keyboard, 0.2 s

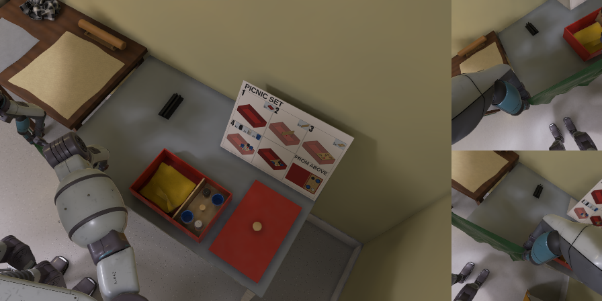R -415 1073 440, -29 91 -29, 49 40 77, 0, tips 21 50 153, 30 63 155, 7 59 154. L -623 1073 571, -16 91 -39, -50 -42 -76, 0, tips 16 -53 152, 29 -61 154, 6 -64 157. Base. Camera 1287, 1 90 45, 100 -1 0

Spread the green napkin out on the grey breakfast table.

R> d12 f40 w19 k1 L> d13 f40 w19 k1
